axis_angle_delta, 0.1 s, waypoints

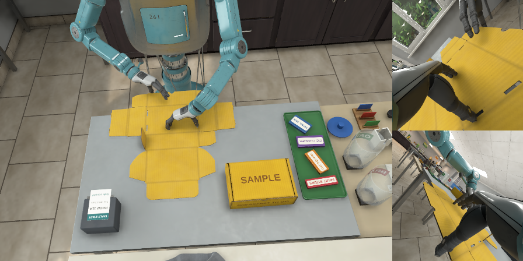R 348 -59 811, 35 41 -84, 55 63 54, 96, tips 20 -19 121, 21 106 124, 4 106 125. L 511 45 794, 2 -1 -100, 3 100 -1, 96, tips 15 12 123, 21 -106 124, 2 -112 124. Base. Camera 1277 122 1950, -54 -2 -84, 5 100 -5

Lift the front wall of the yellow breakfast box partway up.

right position: 2.4 -0.1 4.5; rotation: 0.32 -0.46 -0.83 0.5; thumb: -0.6 1.0 0.3; index: 0.0 0.0 0.0; middle: 0.0 0.0 0.0
left position: -0.5 0.2 -1.8; rotation: 0.92 0.35 0.18 4.0; thumb: 0.1 0.1 0.0; index: 0.0 -0.1 0.0; middle: 0.1 0.3 0.3
base: 0.0 0.0 0.0
